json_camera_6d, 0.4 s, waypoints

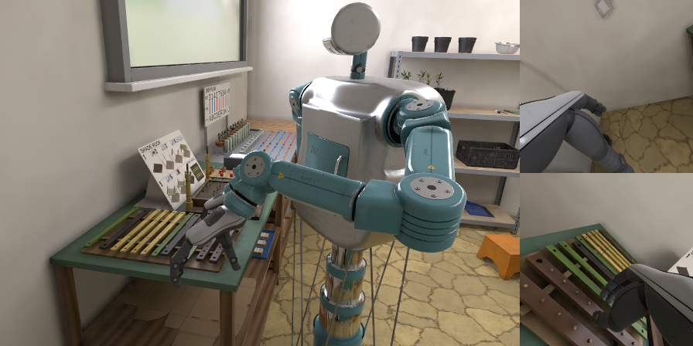R -159 191 1277, -3 95 32, -98 -9 18, 26, tips 15 26 124, 21 67 125, 4 67 125. L -102 190 697, -3 95 32, 91 -11 39, 96, tips 15 12 123, 21 -106 124, 4 -106 125. Base. Camera 1456, 3 -95 -32
{"right": {"position": [-0.159, 0.191, 1.277], "rotation": [-0.197, 0.308, -0.931, -0.980, -0.092, 0.177], "gripper": 0.026, "thumb": [0.015, 0.026, 0.124], "index": [0.021, 0.067, 0.125], "middle": [0.004, 0.067, 0.125]}, "left": {"position": [-0.102, 0.190, 0.697], "rotation": [-0.408, -0.300, 0.862, 0.913, -0.106, 0.395], "gripper": 0.096, "thumb": [0.015, 0.012, 0.123], "index": [0.021, -0.106, 0.124], "middle": [0.004, -0.106, 0.125]}, "base": [0.000, 0.000, 0.000]}

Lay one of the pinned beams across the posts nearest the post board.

{"right": {"position": [-0.161, 0.221, 1.287], "rotation": [-0.196, 0.308, -0.931, -0.980, -0.092, 0.176], "gripper": 0.026, "thumb": [0.015, 0.026, 0.124], "index": [0.021, 0.068, 0.125], "middle": [0.004, 0.068, 0.125]}, "left": {"position": [-0.102, 0.191, 0.697], "rotation": [-0.408, -0.300, 0.862, 0.913, -0.106, 0.395], "gripper": 0.096, "thumb": [0.015, 0.012, 0.123], "index": [0.021, -0.106, 0.124], "middle": [0.004, -0.106, 0.125]}, "base": [0.000, 0.000, 0.000]}
